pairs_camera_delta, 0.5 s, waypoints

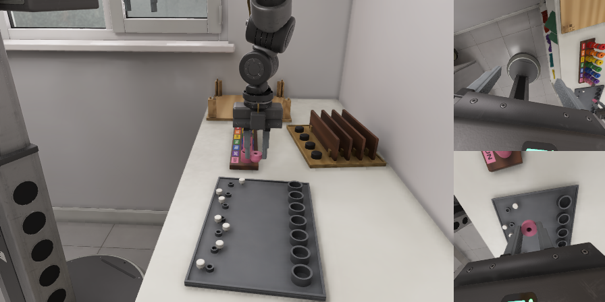R 70 5 832, 0 91 42, 100 2 -5, 29. L -295 -492 1182, 0 91 42, 85 22 -47, 110. Camera 473, 0 -91 -42

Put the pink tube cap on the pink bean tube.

R: position x=-7 y=-81 z=+90 rotation rx=+0.0 ry=+0.0 rz=+0.1 grip=-29 | L: position x=+0 y=+0 z=+0
